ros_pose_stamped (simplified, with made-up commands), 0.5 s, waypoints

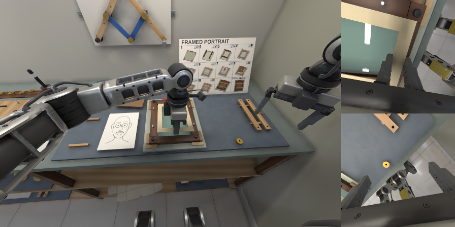R 349 -362 174, 0 0 -100, -57 -82 0, 110. L 392 -41 79, -15 3 -99, -99 -1 15, 21. Base. Head -3 48. Camera 119 -5 471, 67 -4 -74, -6 -100 0
right_pose: {position: {x: 0.3491, y: -0.3616, z: 0.1743}, orientation: {x: -0.954, y: 0.301, z: -0.001, w: 0.002}}
right_gripper: {position: 0.1100}
left_pose: {position: {x: 0.3919, y: -0.0413, z: 0.0795}, orientation: {x: 0.706, y: -0.704, z: -0.065, w: 0.042}}
left_gripper: {position: 0.0213}
base: {forward: 0.0000, left: 0.0000, turn_left: 0.000}
head: {pan: -0.060, tilt: 0.837}

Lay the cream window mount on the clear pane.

right_pose: {position: {x: 0.3492, y: -0.3614, z: 0.1743}, orientation: {x: -0.954, y: 0.301, z: -0.001, w: 0.001}}
left_pose: {position: {x: 0.3990, y: -0.0432, z: 0.0552}, orientation: {x: 0.707, y: -0.706, z: -0.035, w: 0.037}}
left_gripper: {position: 0.0189}
